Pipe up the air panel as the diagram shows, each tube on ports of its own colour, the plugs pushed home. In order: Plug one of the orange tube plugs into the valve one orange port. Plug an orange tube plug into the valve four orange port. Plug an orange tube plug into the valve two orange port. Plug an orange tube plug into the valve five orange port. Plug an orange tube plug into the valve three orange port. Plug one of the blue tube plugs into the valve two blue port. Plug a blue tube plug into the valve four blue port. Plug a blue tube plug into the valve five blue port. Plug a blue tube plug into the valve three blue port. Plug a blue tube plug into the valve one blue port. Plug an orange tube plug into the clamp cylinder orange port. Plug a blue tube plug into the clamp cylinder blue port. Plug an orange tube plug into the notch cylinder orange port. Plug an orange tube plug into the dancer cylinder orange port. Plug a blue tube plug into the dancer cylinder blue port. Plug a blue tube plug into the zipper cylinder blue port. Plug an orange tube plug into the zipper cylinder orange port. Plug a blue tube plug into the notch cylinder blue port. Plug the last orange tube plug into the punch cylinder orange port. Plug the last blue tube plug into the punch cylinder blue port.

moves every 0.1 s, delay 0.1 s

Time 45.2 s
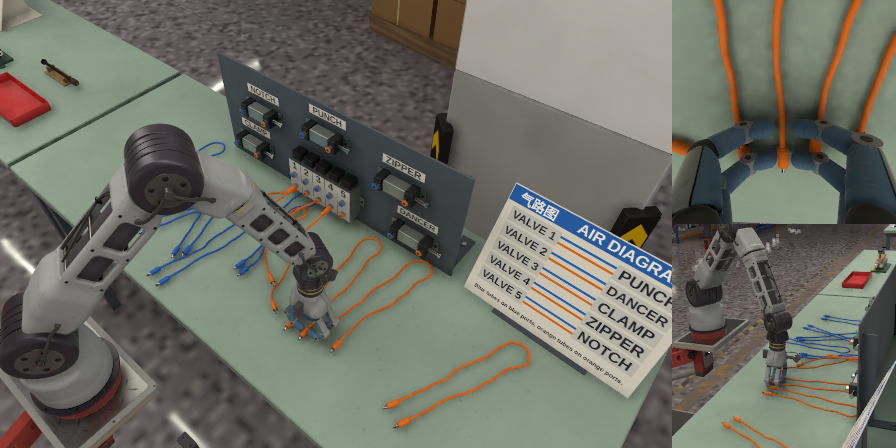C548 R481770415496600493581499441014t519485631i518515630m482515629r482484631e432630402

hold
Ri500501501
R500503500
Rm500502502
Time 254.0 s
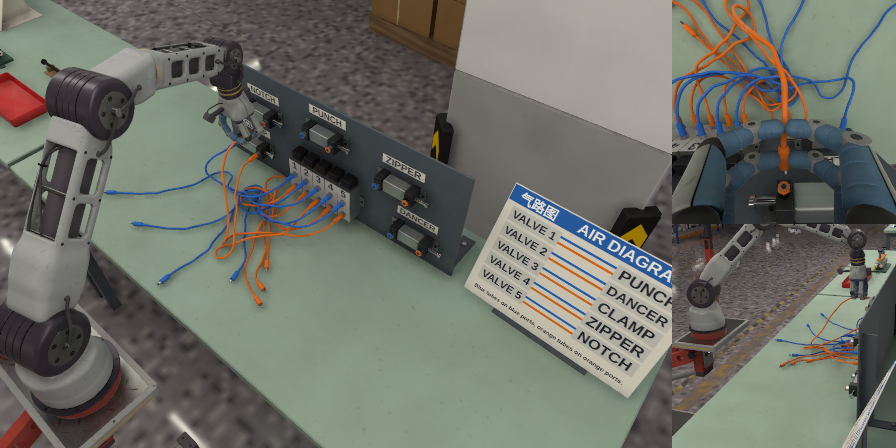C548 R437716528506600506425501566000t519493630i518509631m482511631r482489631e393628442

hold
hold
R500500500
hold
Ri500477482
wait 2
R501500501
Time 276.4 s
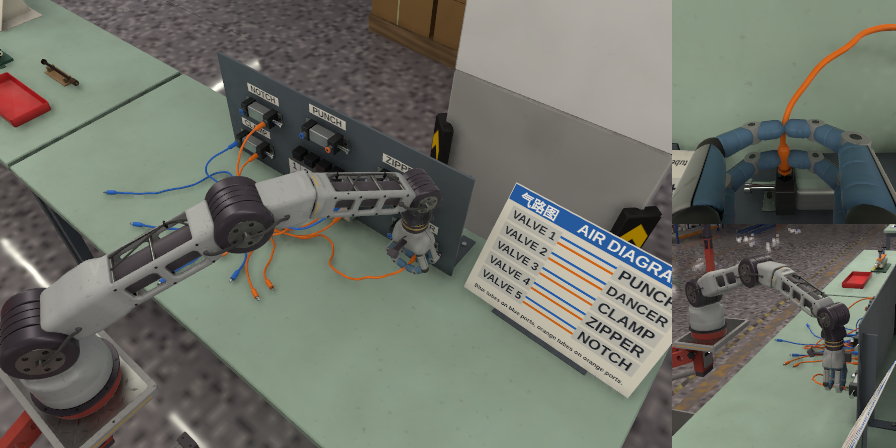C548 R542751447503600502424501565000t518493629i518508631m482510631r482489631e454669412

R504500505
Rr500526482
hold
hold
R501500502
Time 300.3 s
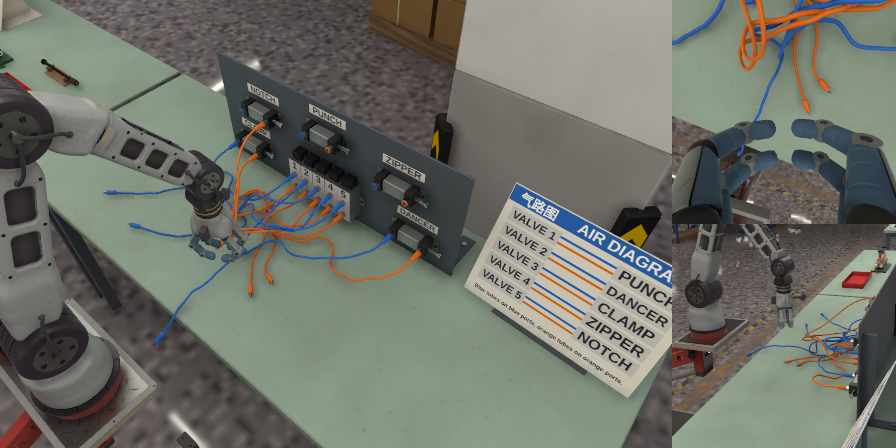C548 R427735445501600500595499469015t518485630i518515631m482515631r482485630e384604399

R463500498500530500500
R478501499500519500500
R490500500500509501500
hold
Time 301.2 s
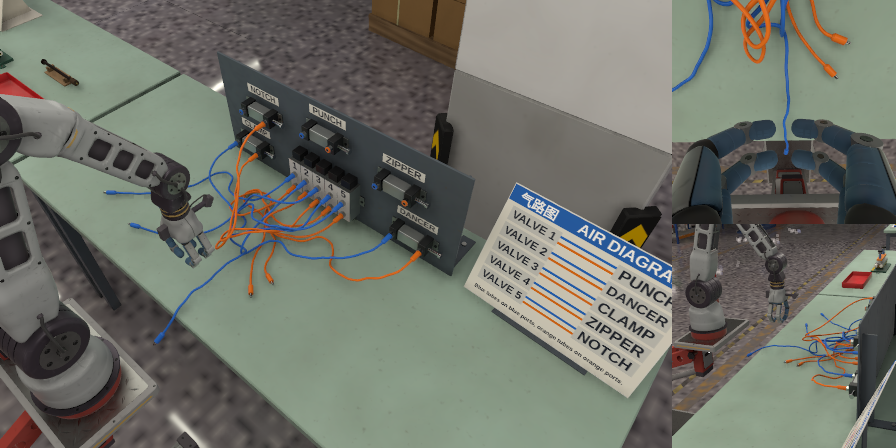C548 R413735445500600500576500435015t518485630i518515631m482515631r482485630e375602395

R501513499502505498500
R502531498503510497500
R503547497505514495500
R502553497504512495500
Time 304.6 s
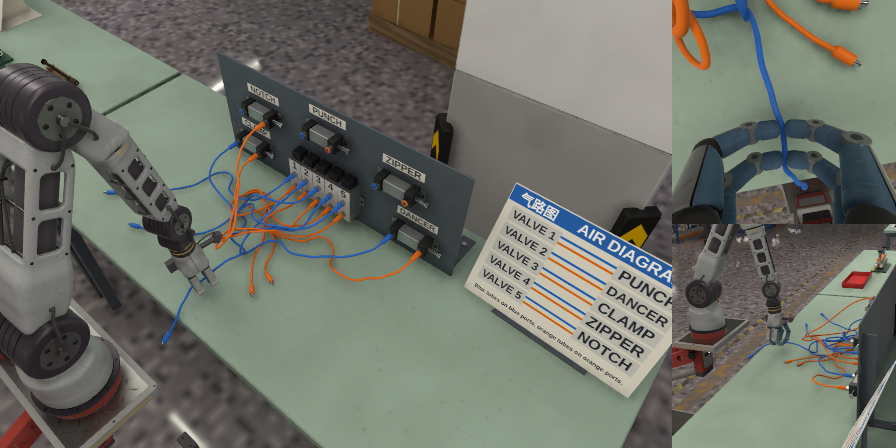C548 R414762444509599507560500420002t518490629i518508630m482509630r482491630e389610414

R500500500
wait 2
R501498499
R503496497
R507491494
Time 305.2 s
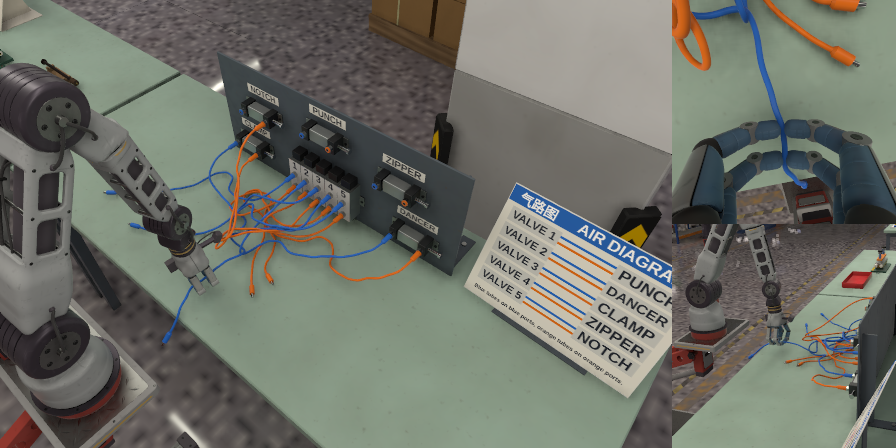C548 R414761444509599507560500420002t518490629i518508630m482509630r482491630e389610414

R511486491500499500500
R515484487500496500500
R517485485499491501500
R520490484499481501500
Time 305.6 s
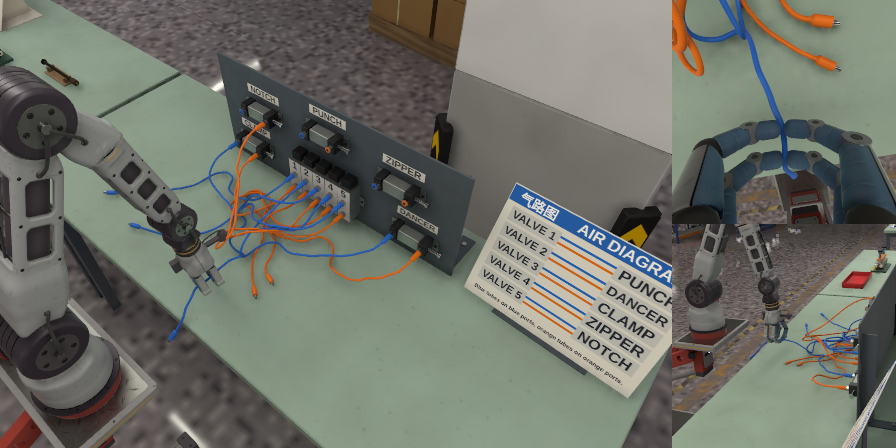C548 R419755439508599507564500423002t518490629i518508630m482509630r482491630e388607407

R522495483498472501500
R523498481497466501500
R525499479497461501500
R528500477497457501500
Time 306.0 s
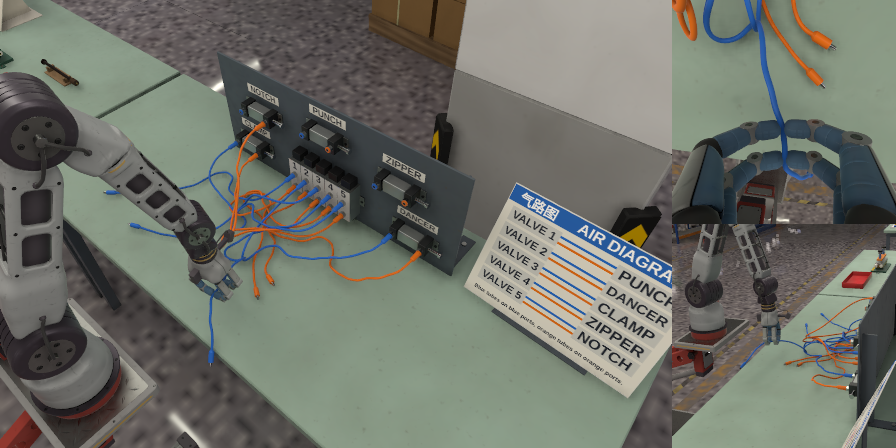C548 R430753430502600506594500465002t518490629i518508630m482509630r482492630e393607400

R529501475497453500500
R529501475497452499500
R526504478496457499500
R521510483497466499500
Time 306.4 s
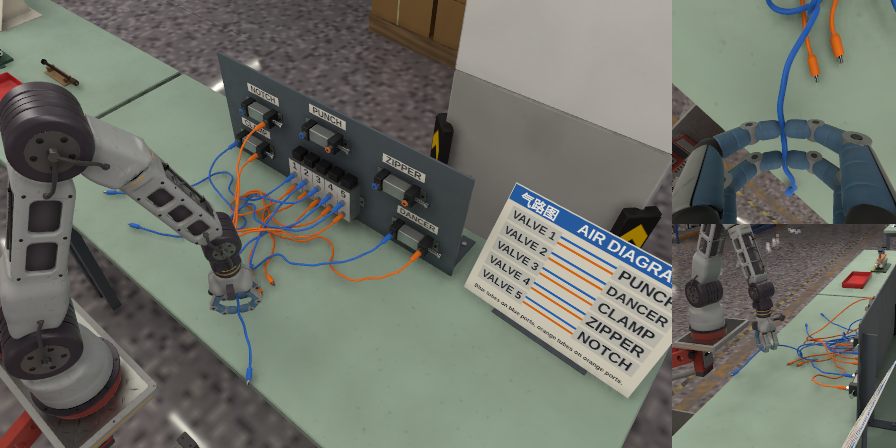C548 R442754419500600502595499532002t518491629i518508630m482509630r482492630e401609397

R512518490498480499500
R504523496499492499500
R501525499
R500525499
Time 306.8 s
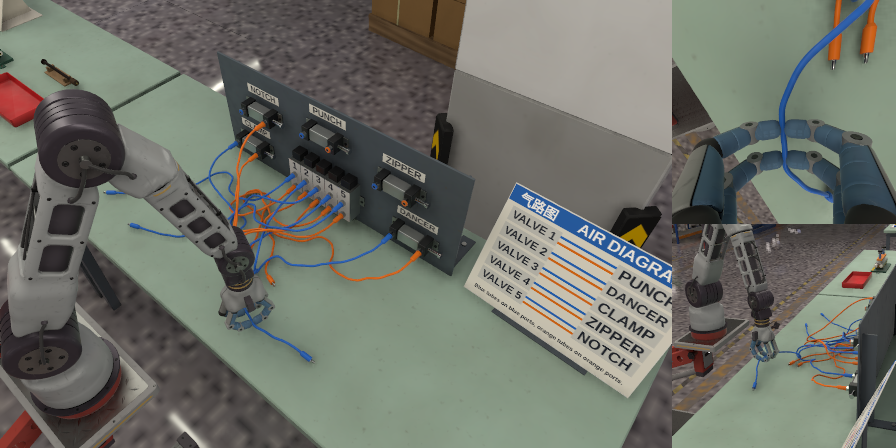C548 R446762416500600500587500549002t518491629i518508630m482509630r482492630e408613399

R499521500
R499515500
R500509500
R500504500
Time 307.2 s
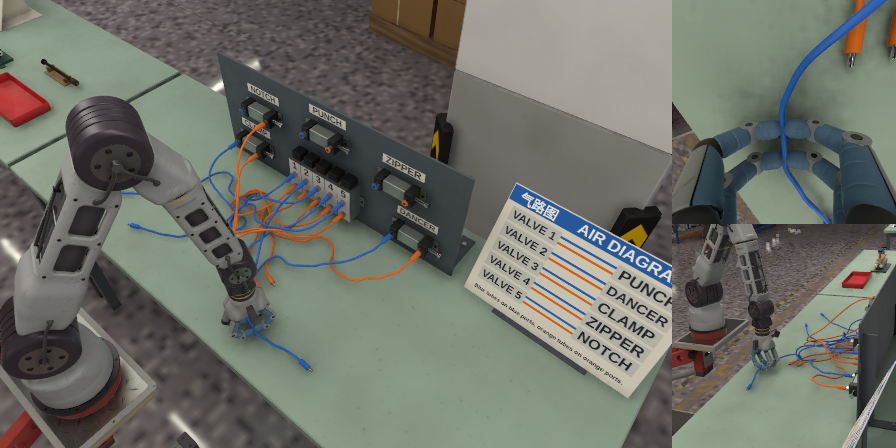C548 R446770416501600500587500549002t518491629i518508630m482509630r482492630e417618402

Rt500505497i500492495m500491495r500509495
R500501500t500498500i500501499m500501499r500499499
Rt500493501i500508501m500507501r500492501
R500500500t500492501i500509501m500509501r500491501
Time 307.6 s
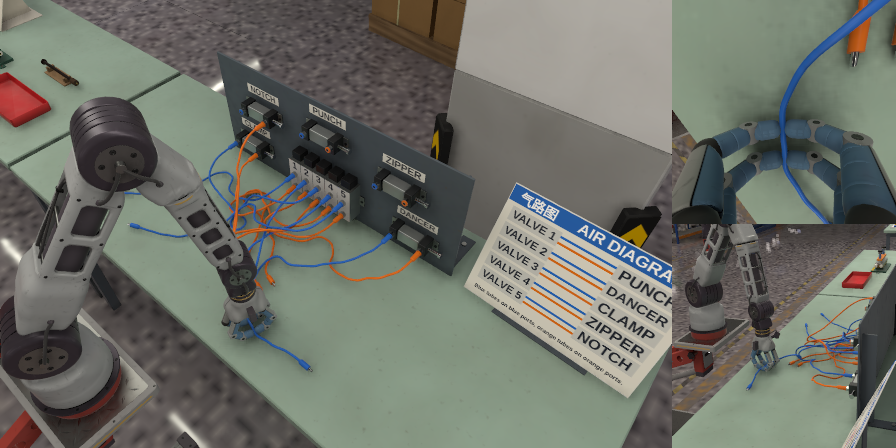C548 R446771416501600500587499549004t518489629i518509630m482510630r482490630e417619403

Ri500509501m500508501r500492501
Rt500498500i500504500m500504500r500496500
Ri500501500m500501500r500499500
Rr500501500
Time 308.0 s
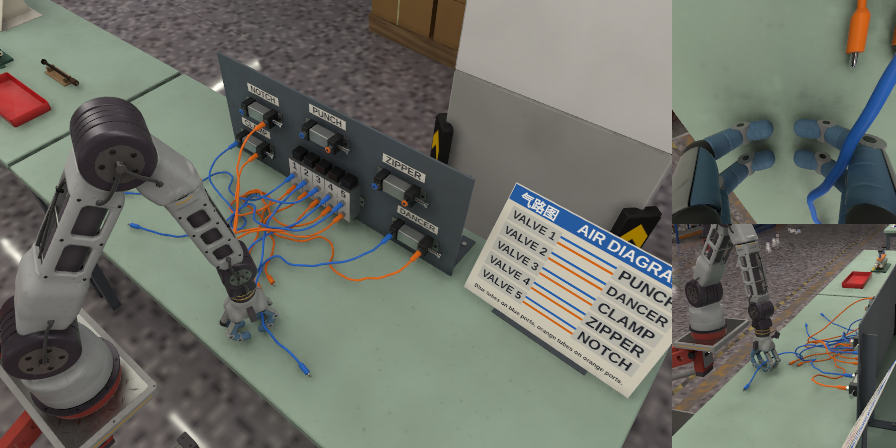C548 R446771416501600500587499549019t518483630i518518630m482518631r482482631e417619403

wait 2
R500497500
R500493500
R500487500
R500484500
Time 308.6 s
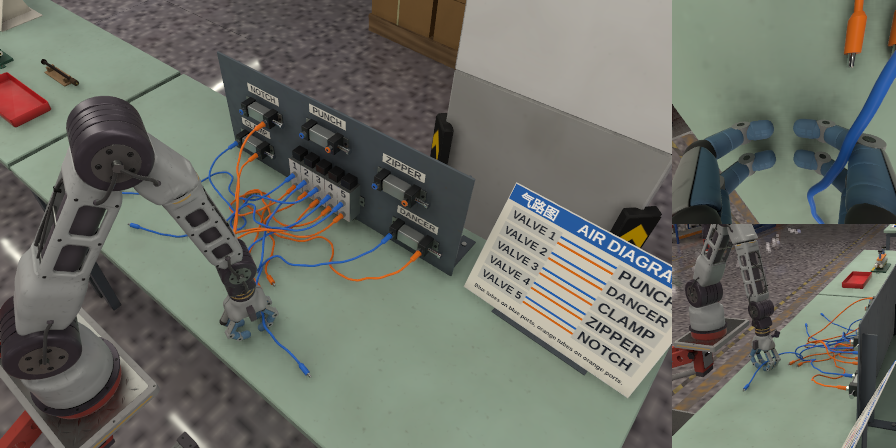C548 R446769416501600500587499549018t518483630i518517630m482518631r482483631e416618402

R500486500
R500491500
R500496500
hold
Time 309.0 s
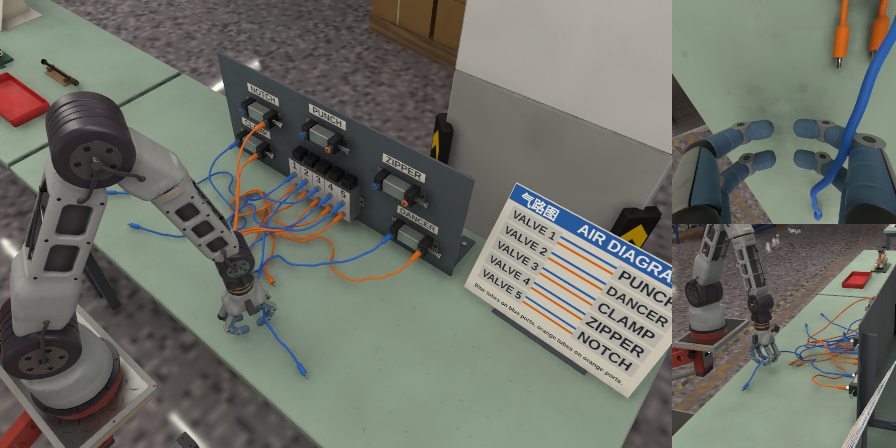C548 R446763416501600500587499549018t518483630i518517631m482518631r482483631e411614400

hold
R502500500t500498500i500502500m500502500r500498500
R505501500t500495500i500505500m500505500r500494500
R511503500t500492500i500508500m500507500r500492500
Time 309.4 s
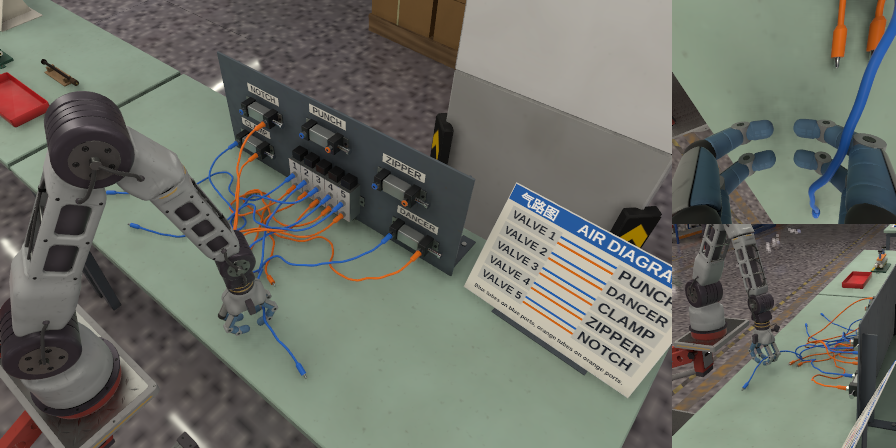C548 R446763416501600500587499549020t518482630i518518631m482518631r482482631e411614400

R515505500i500506500m500506500
R517505500
R517505500
R513504500
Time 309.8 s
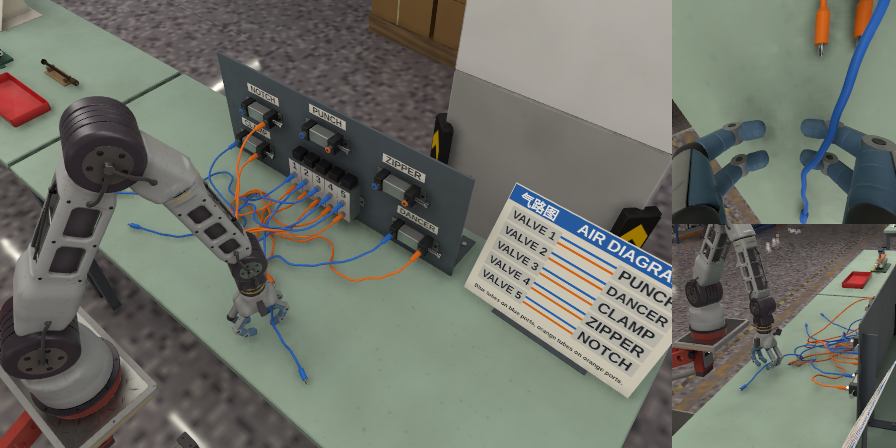C548 R453765416501600500587499549034t518475630i518525631m482525631r482475631e415617400

R507502500
hold
R501500500
hold
hold
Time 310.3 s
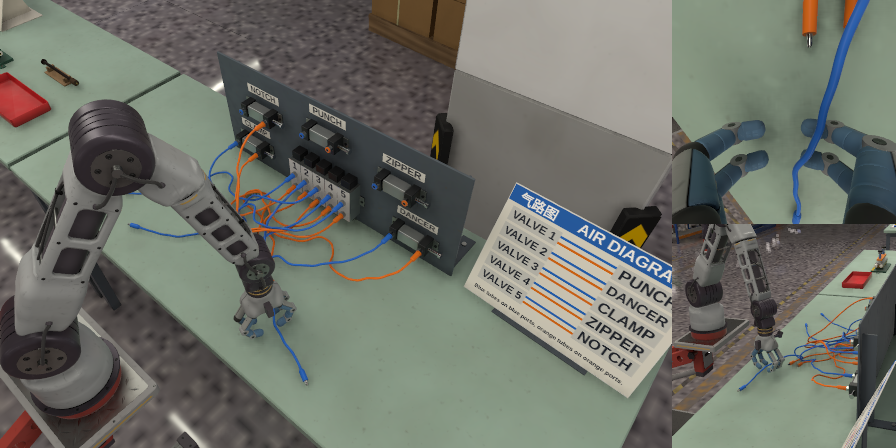C548 R456766416501600500587499549034t518475630i518525631m482525631r482475631e417618400

hold
R501500498t500505501i500496500m500496500r500504500
R504500495501500501500t500506501i500495500m500495500r500505500
R511500489502500501500t500505500i500495500m500495500r500505500
R517499483503501501500t500501499i500498499m500498499r500503499
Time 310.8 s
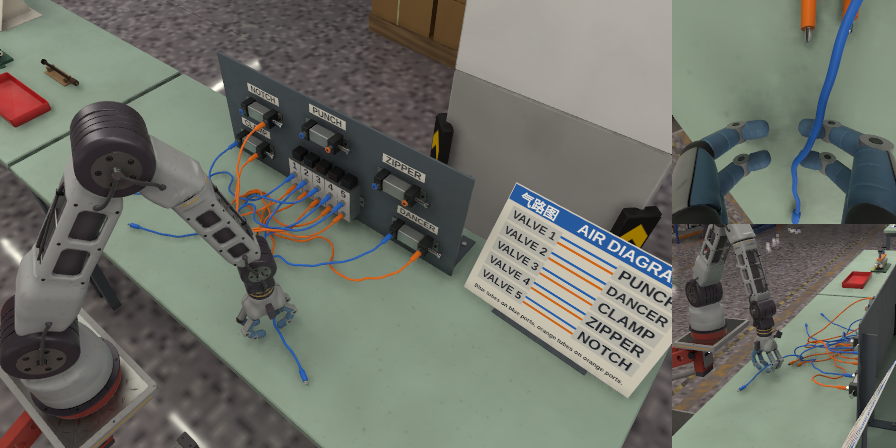C548 R457766414500600501587500549026t518479631i518521631m482522631r482478631e418618399

R519499479503501502500t500503498i500494497m500493497r500507497
R520499478503501502500t501500500i500499500m500499500r500501500
R520500477503502502500t500499500i500497500m500497500r500503500
R518501477504502502500t500503499i500494498m500494498r500506498
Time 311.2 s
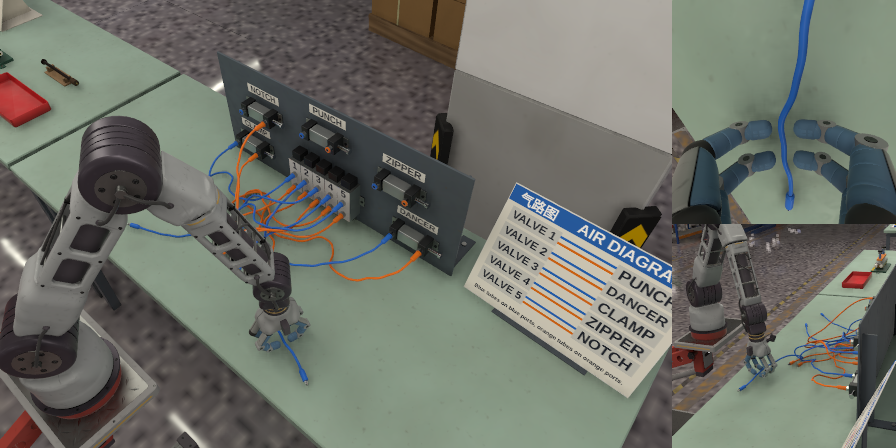C548 R465766405497600506588500547021t519481630i518518629m482517630r482483630e422620392

R516503477504501502500t500500501i500501501m500501501r500498501
R514504477503501501500r500497501
R512505479503501501500t500499501
R510505483502501501500
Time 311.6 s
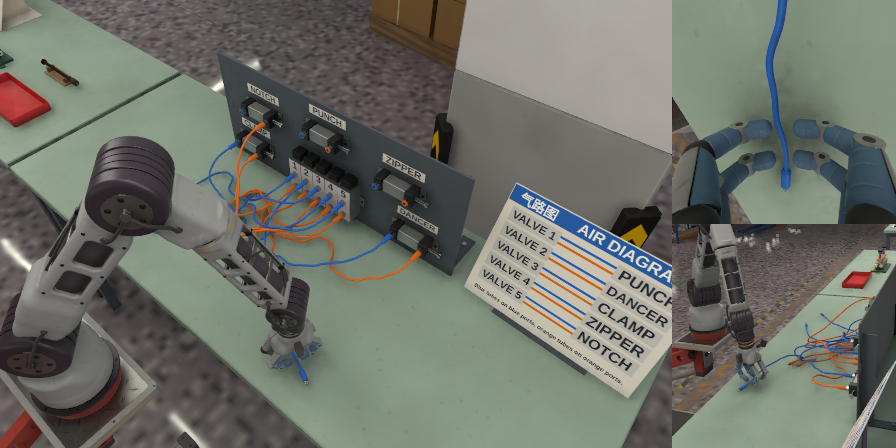C548 R472767395495599511589499545020t519481631i518517630m482517630r482482630e427622384

R507504487
R505503491500500500500m500501500
R502503495
R501502498
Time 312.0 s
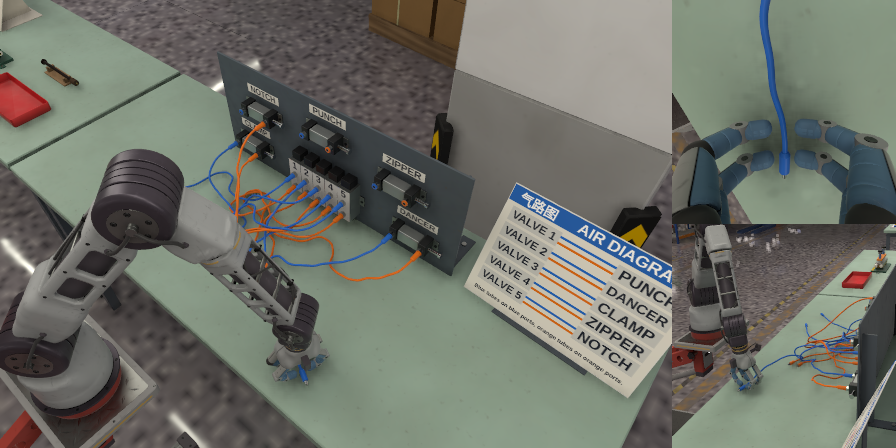C548 R475769390494599513589500545021t519481631i518519631m482519631r482481631e430625380

hold
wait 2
R500500499
R501500498
R501500497
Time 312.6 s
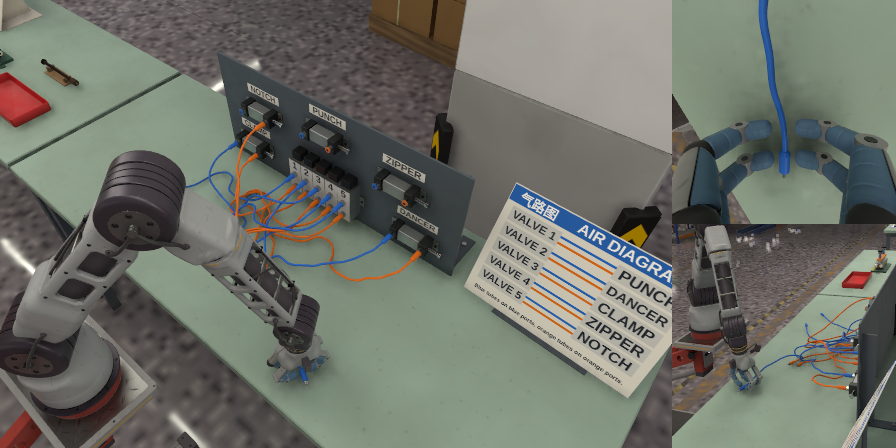C548 R475769389494599513589500545021t519481631i518519631m482519631r482481631e431625379

R501500497
hold
R500501500
Rt500502500i500498500m500498500r500502500
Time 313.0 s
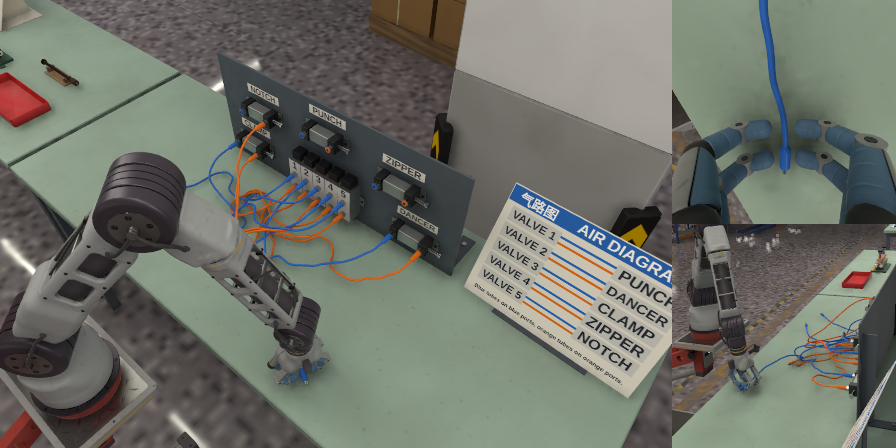C548 R475769388494599513589500545021t519481631i518519631m482519631r482481631e431625379

R500501500t500505500i500495500m500495500r500505500
Rt500505500m500495500
Rt500504500i500495500m500495500r500505500
Rt500503500i500496500m500495500r500505500
